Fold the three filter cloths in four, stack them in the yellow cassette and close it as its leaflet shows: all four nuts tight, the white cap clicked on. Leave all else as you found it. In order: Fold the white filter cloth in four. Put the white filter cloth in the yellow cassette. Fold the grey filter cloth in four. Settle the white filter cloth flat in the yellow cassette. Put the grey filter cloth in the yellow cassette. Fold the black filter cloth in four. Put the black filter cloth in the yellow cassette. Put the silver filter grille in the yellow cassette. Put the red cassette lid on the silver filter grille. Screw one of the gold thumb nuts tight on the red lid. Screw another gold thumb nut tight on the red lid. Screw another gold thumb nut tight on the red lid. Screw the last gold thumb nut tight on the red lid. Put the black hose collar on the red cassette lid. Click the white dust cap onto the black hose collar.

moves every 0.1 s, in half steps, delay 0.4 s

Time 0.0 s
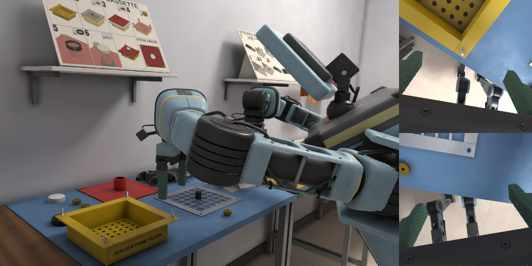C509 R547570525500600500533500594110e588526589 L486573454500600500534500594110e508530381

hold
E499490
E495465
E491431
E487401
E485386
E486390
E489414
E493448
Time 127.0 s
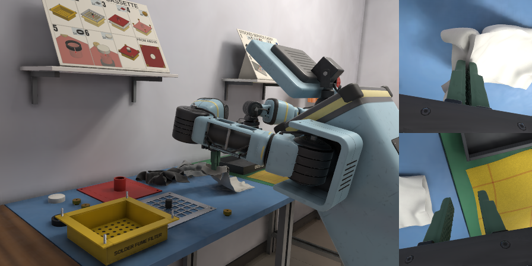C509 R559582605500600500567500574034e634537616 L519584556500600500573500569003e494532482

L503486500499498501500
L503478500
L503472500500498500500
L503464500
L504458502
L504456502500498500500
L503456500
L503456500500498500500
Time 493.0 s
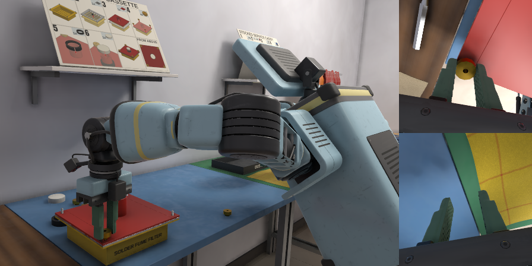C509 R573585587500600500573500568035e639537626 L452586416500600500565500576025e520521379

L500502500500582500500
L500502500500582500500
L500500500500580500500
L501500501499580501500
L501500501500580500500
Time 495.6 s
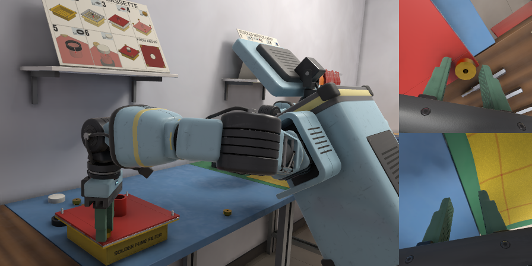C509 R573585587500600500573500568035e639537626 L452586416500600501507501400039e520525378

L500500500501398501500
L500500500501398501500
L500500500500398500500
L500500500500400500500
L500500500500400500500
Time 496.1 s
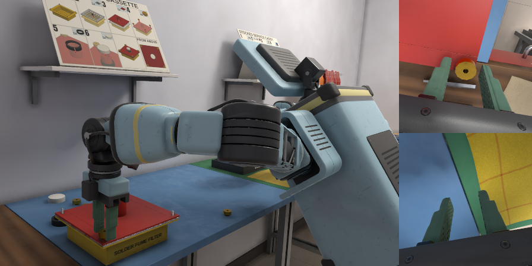C509 R573585587500600500573500568035e639537626 L452586416499600500583501445039e520522379

L501498501500400500500
L500500500500400500500
L500500500501400501500
L500500500501398501500
L501498499500398500500
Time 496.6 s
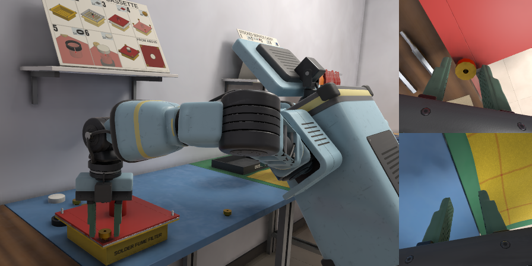C509 R573585587500600500573500568035e639537626 L452586416499600499594501534039e520517380

L501500499500400500500
L500500500501426501500
L500500500501464501500
hold
L499500501
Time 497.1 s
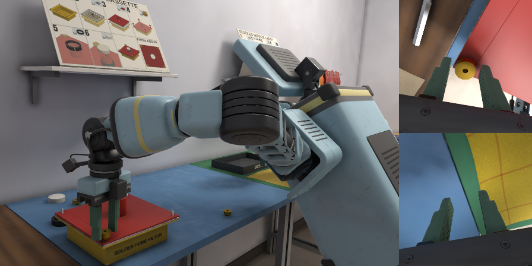C509 R573585587500600500573500568035e639537626 L452586416500600499528501596039e520512383

hold
hold
L500500500500502500496
hold
hold
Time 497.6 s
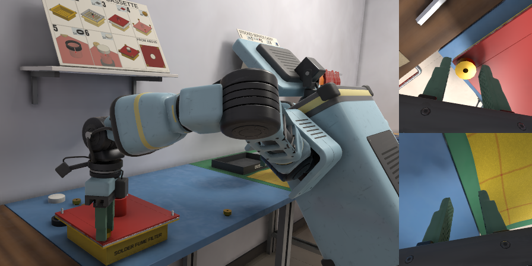C509 R573585587500600500573500568035e639537626 L452586416500600499504501600039e520511383

L501500499500500500496
hold
L500500500500500500496
hold
L500500500500500500496
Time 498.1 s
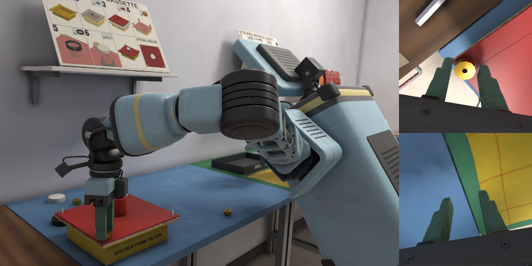C509 R573585587500600500573500568035e639537626 L452586416500600499505501600031e520511383

hold
L500500500501500499496
hold
hold
hold
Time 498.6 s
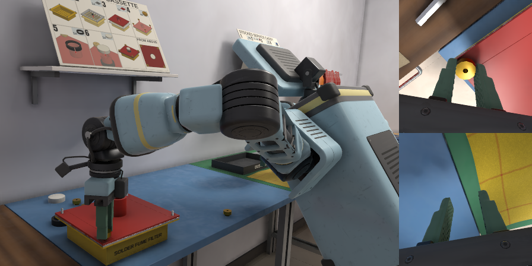C509 R573585587500600500573500568035e639537626 L452586416500600499505501600025e520511383

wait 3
L500500500500506500500
L500500500500536500500
L500500500500566500500
L500500500499578499500
L500500500497580500500
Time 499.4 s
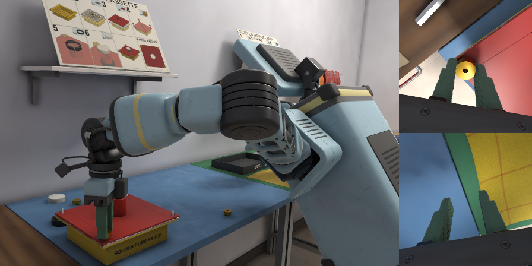C509 R573585587500600500573500568035e639537626 L452586416500600500506500600025e520512383

L500500500500580500500
L499502499500580500500
L499502499500580500500
L500502500500582500500
L500500500499580501500
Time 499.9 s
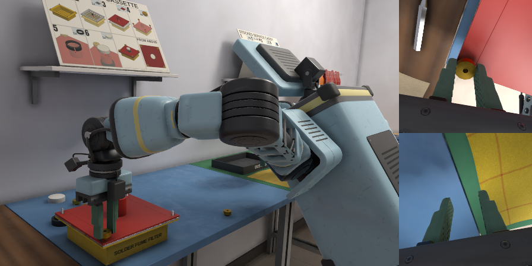C509 R573585587500600500573500568035e639537626 L452586416500600499568500574025e520515381

L500500500500580500500
L500502500500580500500
L500502500499582501500
L500500500500582500500
L500500500500580500500
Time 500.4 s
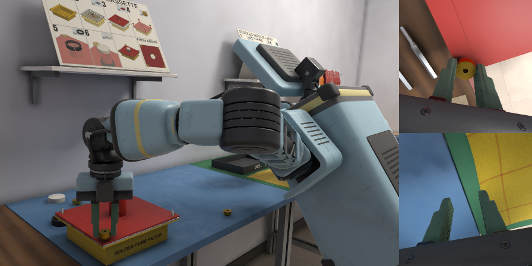C509 R573585587500600500573500568035e639537626 L452586416499600500600501508025e520518380

L500500500500580500500
L500500500500582500500
L500500500499580501500
L500500500499580501500
L500500500500580500500
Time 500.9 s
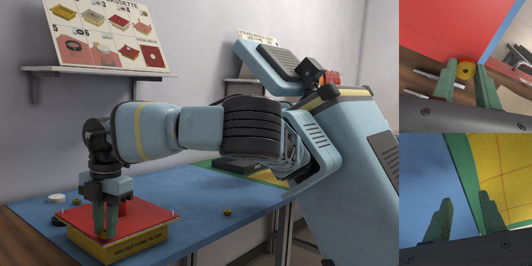C509 R573585587500600500573500568035e639537626 L452586416499600501579501438025e520521379

L500500500499580499500
L500502500499574499500
L500502500500546500500
hold
hold
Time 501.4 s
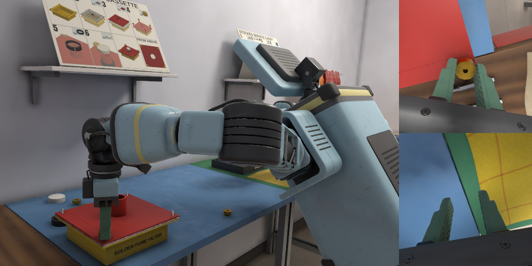C509 R573585587500600500573500568035e639537626 L452586416499600501516501401025e520523378

L500500500500500500514
hold
hold
hold
hold
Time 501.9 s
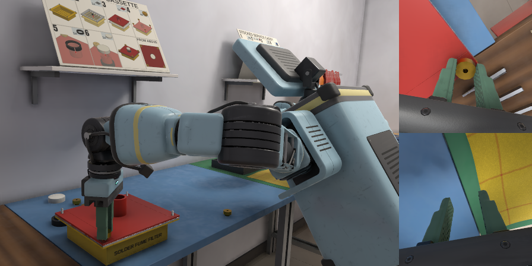C509 R573585587500600500573500568035e639537626 L452586416500600501496501400033e520524378

L500500500500490500500
L500500500500454500500
L500500500500418500500
L500500500500402500500
L500500500500400500500
L500500500500400500500
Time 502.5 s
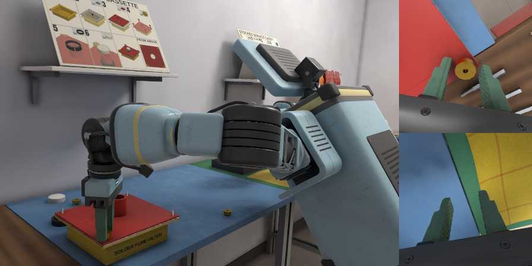C509 R573585587500600500573500568035e639537626 L452586416500600501510501400039e520523378

L500500500501400501500
L500498500501398501500
L499498499500398500500
L500500500500400500500
L500500500500398500500
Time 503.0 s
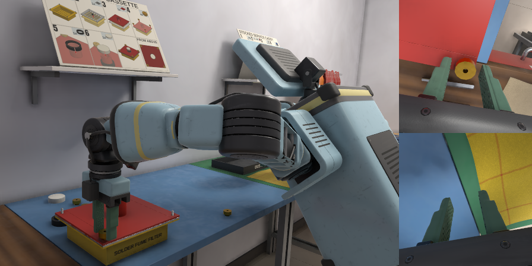C509 R573585587500600500573500568035e639537626 L452586416499600500585501447039e520519379

L500500500500398500500
L500500500500400500500
L500500500501400501500
L499500501501398501500
L500500500500400500500
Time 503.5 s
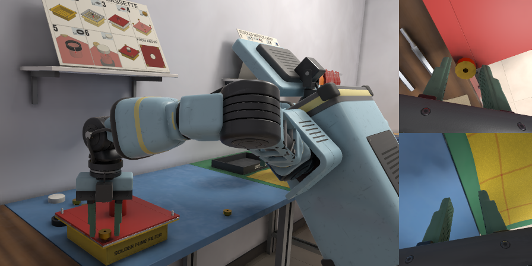C509 R573585587500600500573500568035e639537626 L452586416499600499593501538039e520514382

L500500500500400500500
L500500500501416501500
L500498500501454501500
L500498500500484500500
hold
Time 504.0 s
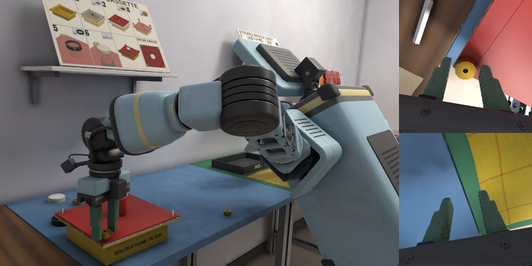C509 R573585587500600500573500568035e639537626 L452586416500600499525501597039e519509385

hold
hold
L501500499500502500496
hold
L500500500500500500496
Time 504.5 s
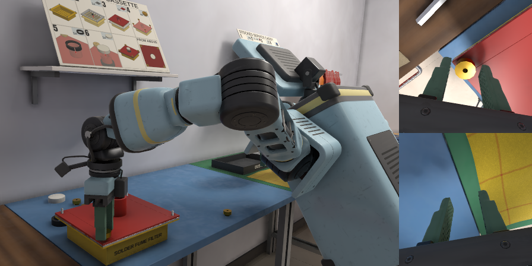C509 R573585587500600500573500568035e639537626 L452586416500600499504501600039e519507386

L500500500500500500496
hold
L500500500500500500496
hold
L500500500500500500496
hold
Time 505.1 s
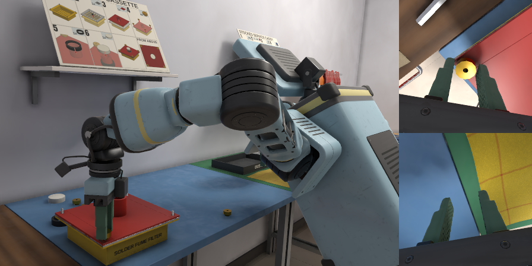C509 R573585587500600500573500568035e639537626 L452586416500600499504501600031e519507386

L500502500500500500496
hold
hold
hold
L500500500
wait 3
L500500500500512500500
L500500500500542500500
L500500500500568500500
L500500500500580500500
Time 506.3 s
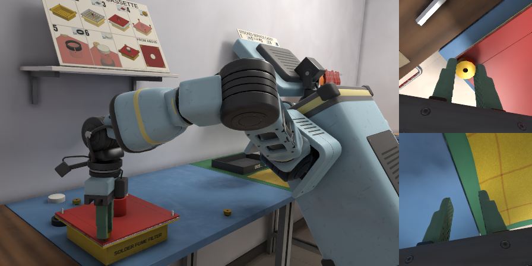C509 R573585587500600500573500568035e639537626 L452586416500600499504501600025e519507386

L500502500499580499500
L500502500499580499500
L500502500500580500500
L500500500500582500500
L500500500499582499500
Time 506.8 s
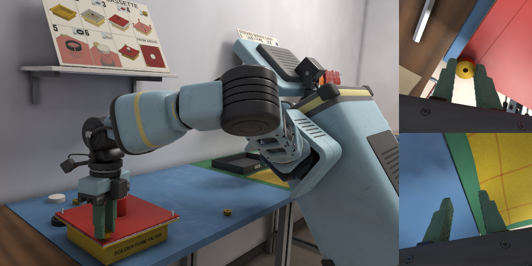C509 R573585587500600500573500568035e639537626 L452586416500600499552501585025e520511383

L500500500500580500500
L500500500500580500500
L500500500500582500500
L500500500500582500500
L500500500500580500500
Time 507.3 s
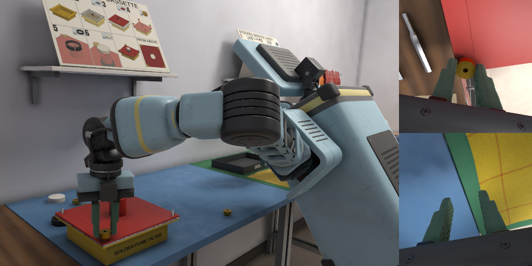C509 R573585587500600500573500568035e639537626 L452585416499600499596501527025e520515381

L500500500500580500500
L500500500500580500500
L500500500499580499500
L500500500497580500500
L501500499500580500500
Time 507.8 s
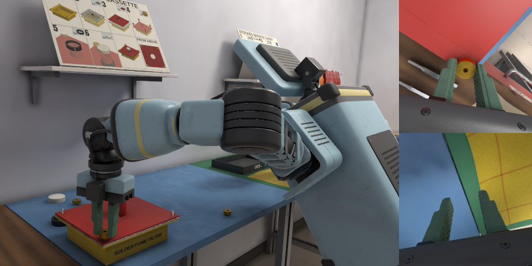C509 R573585587500600500573500568035e639537626 L452585416499600501589501454025e520519380

L501500499500580500500
L501500499500582500500
L500500500500570500500
L500500500500536500500
L500500500500510500500
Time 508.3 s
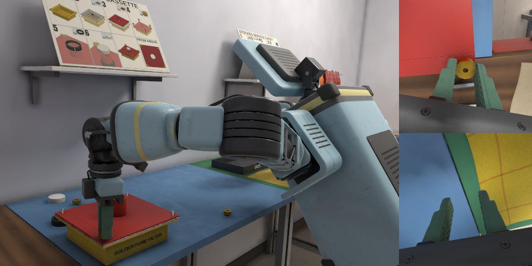C509 R573585587500600500573500568035e639537626 L452585416499600501535501406025e520521379

hold
hold
L500500500500500500514
hold
hold
